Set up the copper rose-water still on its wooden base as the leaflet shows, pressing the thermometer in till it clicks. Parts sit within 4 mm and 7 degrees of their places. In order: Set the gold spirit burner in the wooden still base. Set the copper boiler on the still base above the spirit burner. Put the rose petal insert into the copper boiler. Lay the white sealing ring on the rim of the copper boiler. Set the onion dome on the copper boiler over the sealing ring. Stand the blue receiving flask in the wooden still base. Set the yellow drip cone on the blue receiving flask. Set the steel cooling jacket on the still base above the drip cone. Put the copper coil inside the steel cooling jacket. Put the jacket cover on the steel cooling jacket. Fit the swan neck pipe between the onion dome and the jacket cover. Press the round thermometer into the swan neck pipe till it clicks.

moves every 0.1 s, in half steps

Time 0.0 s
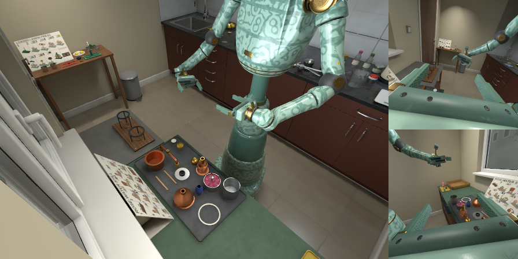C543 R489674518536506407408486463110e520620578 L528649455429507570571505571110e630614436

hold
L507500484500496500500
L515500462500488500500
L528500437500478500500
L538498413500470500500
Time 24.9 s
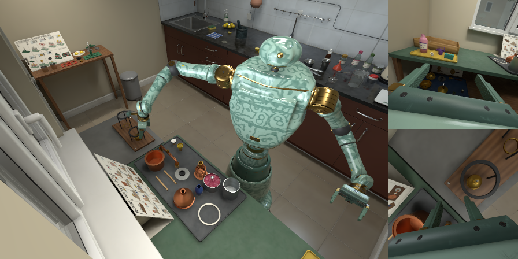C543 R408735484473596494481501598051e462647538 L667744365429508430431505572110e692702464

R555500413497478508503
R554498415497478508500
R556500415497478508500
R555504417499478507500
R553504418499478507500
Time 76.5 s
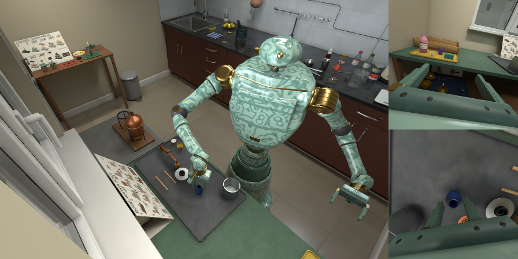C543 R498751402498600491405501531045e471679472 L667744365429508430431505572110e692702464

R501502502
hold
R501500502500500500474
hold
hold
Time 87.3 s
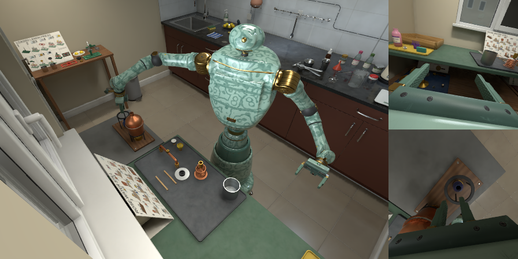C543 R370720530490599499486500599029e432649574 L639744407428508431431505572110e664702505

R544412450501486497500
R551420445501484497500
R557428440501480497500
R565440437501478497500
R572452434500478496517
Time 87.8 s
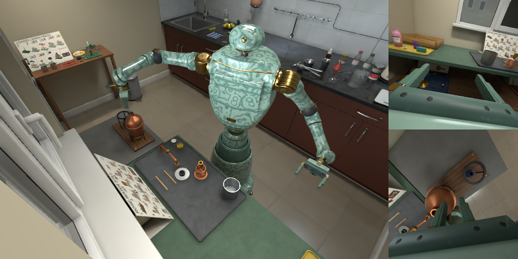C543 R385701515491600498469499595029e432646576 L639744407428508431431505572110e664702505

R580470433502476495500
R586488430502474495525
R588508436501474497500
R590524440501474497500
R592536445500474496500e489502474
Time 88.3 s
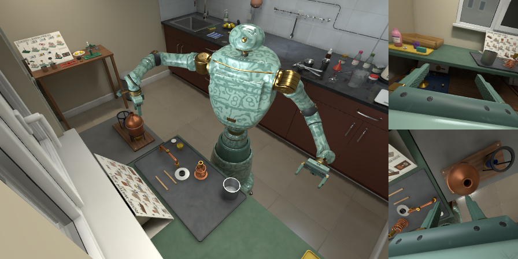C543 R409701498493600498447498585057e431647571 L639744407428508431431505572110e664702505

R590546450502474495500e492506469
R584554457501476497500
R586562463501478497500
R586562467500478496500
R584562468500478496500
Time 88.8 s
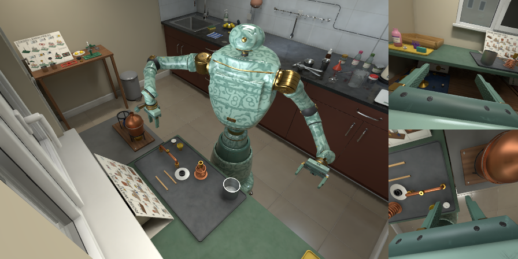C543 R433717488497600498430499571057e429651562 L639744407428508431431505572110e664702505

R584562472501480497500
R585562476501480497500
R586562478499480498500
R587562480499480498500
R584560483501480497500e505534448
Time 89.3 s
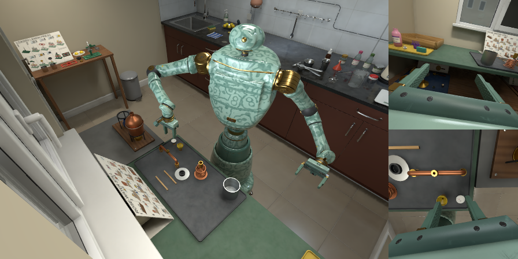C543 R457734482499600498417500556057e428661549 L639744407428508431431505572110e664702505

R577556488501482497500
R561542490500486500500
R542528496500490500500
R521512498
hold
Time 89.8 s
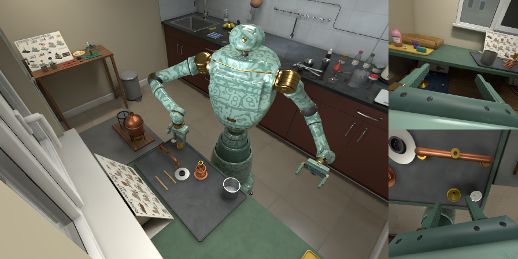C543 R469743480499600499412500548057e430667540 L639744407428508431431505572110e664702505

R500500500
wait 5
R499500503
hold
hold
hold
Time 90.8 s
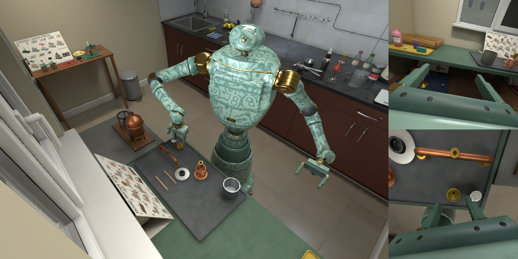C543 R468743480500600499412500548057e430667540 L639744407428508431431505572110e664702505

R499520503
R499540503
R499546503
R501542502
R500534500
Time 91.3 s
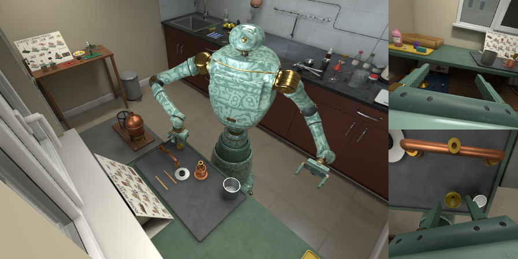C543 R468753481500600499412500548057e432672540 L639744407428508431431505572110e664702505

R500524500
R501512502
hold
hold
R500498500500500500478
hold
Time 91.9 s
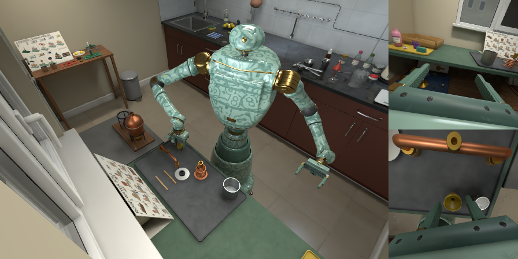C543 R468755481500600499412500548048e433673539 L639744407428508431431505572110e664702505

hold
R500500500500500500494
hold
hold
R500496500
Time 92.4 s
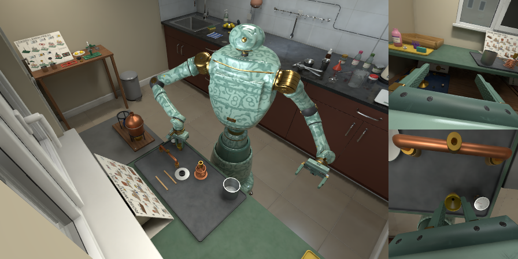C543 R468755481500600499412500548036e433673539 L639744407428508431431505572110e664702505

R500484500
R500470500500500500507
R500456500
R500448500
R500454500
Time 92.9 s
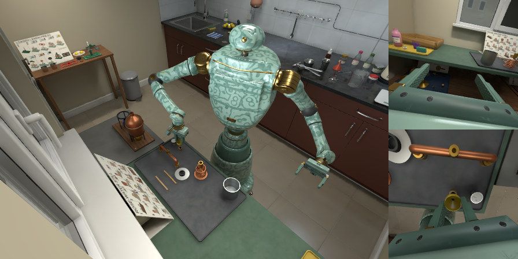C543 R468745481500600499412500548036e431669540 L639744407428508431431505572110e664702505

R500464500
R500480500
hold
hold
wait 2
R483486505500504500500
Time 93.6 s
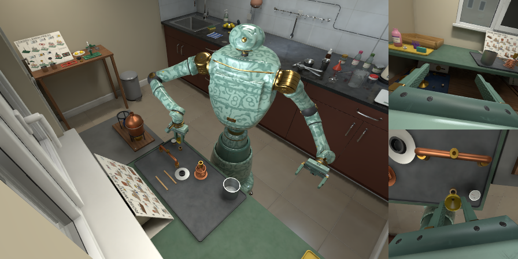C543 R468741481500600499412500548036e430667541 L639744407428508431431505572110e664702505

R460470508500508500500
R440456512500514500500
R425448513500518500500
R420442515500518500500
R415440520500520500500
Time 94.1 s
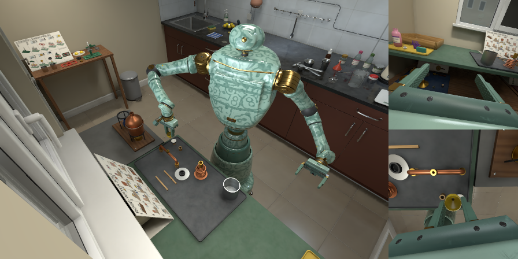C543 R451730483500600499419500559036e428658551 L639744407428508431431505572110e664702505

R414438522500520500500
R417438523500520500500
R420440526500520500500
R419440529501520502500
R420440533501522502500
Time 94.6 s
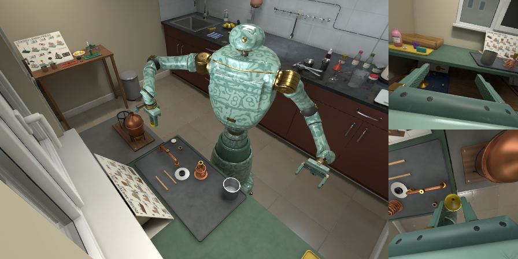C543 R428713490499600499432500574036e429650563 L639744407428508431431505572110e664702505

R421442534500522500500
R422442536500520500500
R423442540501520502500
R423444544501522502500
R423452549500522500500
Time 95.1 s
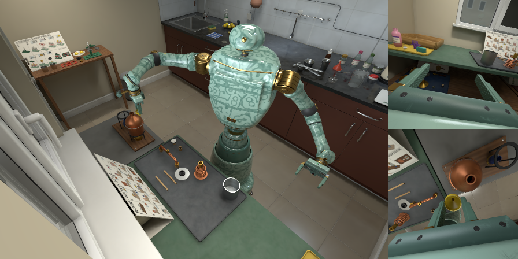C543 R407697500499600499448500586036e430646570 L639744407428508431431505572110e664702505

R419466555500524500500
R418486559501524502500
R425516559501522502500
R433542558501522502500
R438560555501520502500
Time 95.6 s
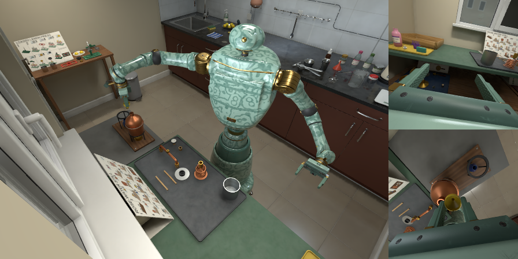C543 R385697515499600499468501595036e431646573 L639744407428508431431505572110e664702505

R443572556501518502500
R447576554501518502500
R447574556501516502500
R451570555501516502500
R456566550501516502500
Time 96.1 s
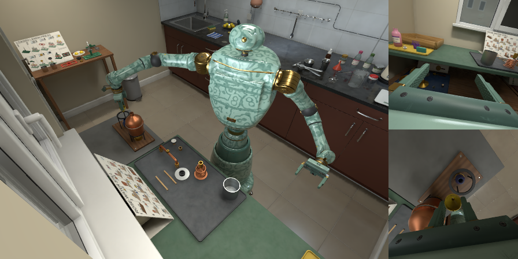C543 R371716530500600499485501599036e430649571 L639744407428508431431505572110e664702505

R466550540502512504500
R478534524502506504500
R490518513501502502500
R497506503
hold
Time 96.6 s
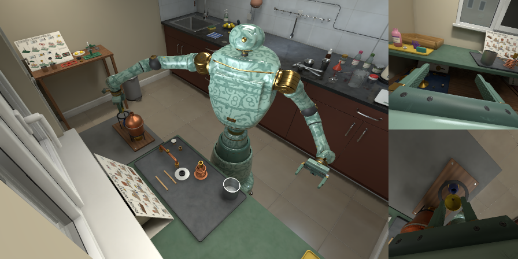C543 R365724536498600500491500600036e430652567 L639744407428508431431505572110e664702505

R502500499500500500500
hold
hold
R500524500
R502548499502500499500
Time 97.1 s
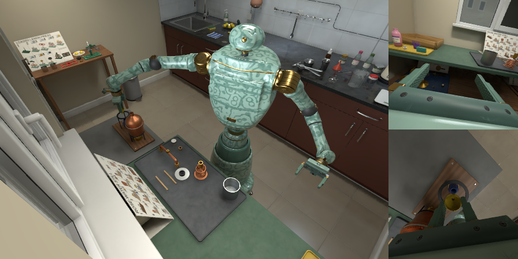C543 R365726536498600500491500600036e430653567 L639744407428508431431505572110e664702505

R502560499
R500558500
R501544502
R500528500
R500520500
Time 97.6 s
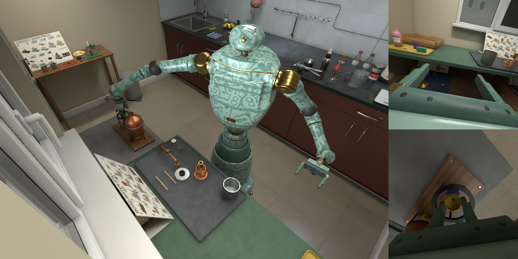C543 R366740536499600500491499600036e429659561 L639744407428508431431505572110e664702505

R500518500
R500510500
hold
hold
R501498502500500500510
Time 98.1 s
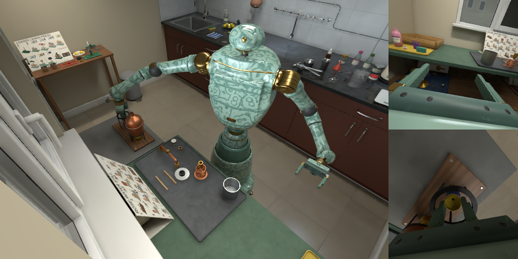C543 R366743536499600500491499600036e430661560 L639744407428508431431505572110e664702505

R500498500500500500506
hold
hold
R502496499
R502474499
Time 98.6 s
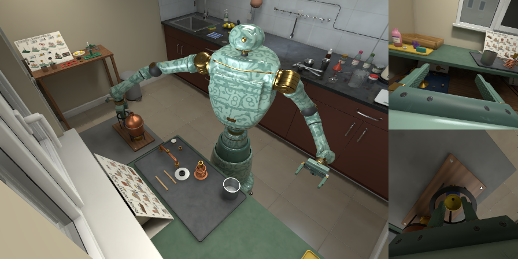C543 R365742536499600501491499600038e430661560 L639744407428508431431505572110e664702505

R503444497
R514404486497498499500
R524394475498494501500
R530398462496488502500
R537404453496486502500
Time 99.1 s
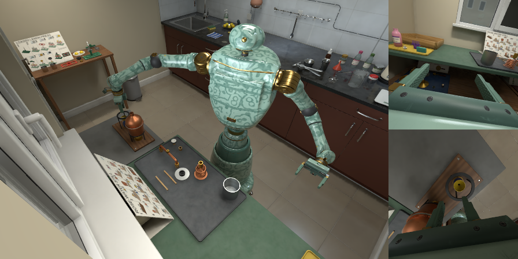C543 R370718529497600499485501599042e431651571 L639744407428508431431505572110e664702505

R548408444496484502500
R556416436494482502500
R563434427494480502500
R568452418494478502500
R575468413493476503500
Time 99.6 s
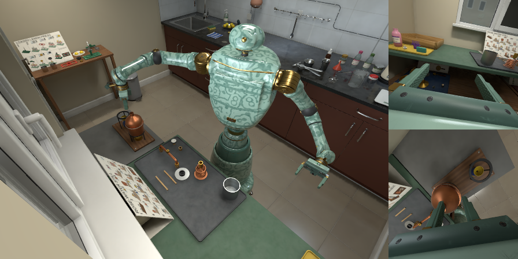C543 R387699510494600493467505594042e432646575 L639744407428508431431505572110e664702505

R580480411493474503500
R580488411493474503500
R581494413493474503530
R584502414493474503500e488502466
R584508416493474503540e490506459
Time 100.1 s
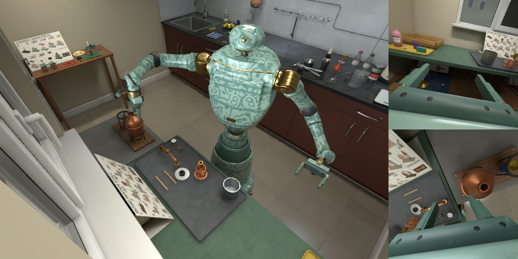C543 R410697487492599485445508583087e430648568 L639744407428508431431505572110e664702505

R583514417491474504538e489510453
R586524420493476503500e490518450
R587526421493476505500
R585526422491474506500
R587526423491474506500
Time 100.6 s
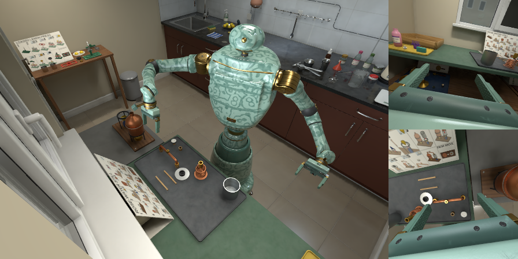C543 R434704466493597476426511567110e427653553 L639744407428508431431505572110e664702505

R590526424493476503500
R589526427493476503500
R587526428491474506500
R590526429491474506500
R590526431493476505500
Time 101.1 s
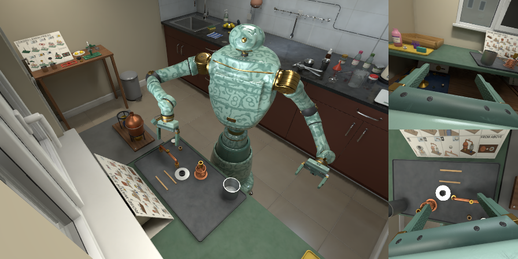C543 R458711446495595468412511547110e430661532 L639744407428508431431505572110e664702505

R593526432493476505500
R596528433491474506500
R593528436491476504500
R593528436493476503500
R593528436493476505500
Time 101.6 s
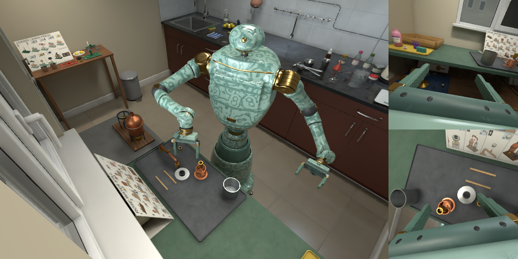C543 R485719428500592462403510524110e441669510 L639744407428508431431505572110e664702505

R597530437491474506500
R596528439491474506500
R597528441491476506500
R596530444491476504500
R599530442493476503500
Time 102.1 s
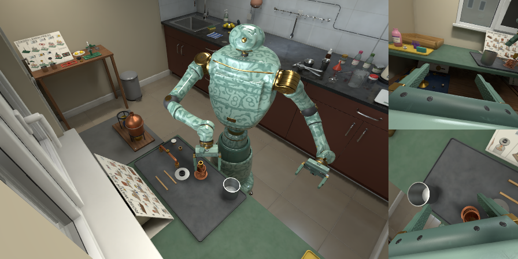C543 R512727412506589456400506500110e459677492 L639744407428508431431505572110e664702505

R598528445493476505500
R600528444491476506500
R597524447491476506500
R590522455493478505500
R564526467494484502500
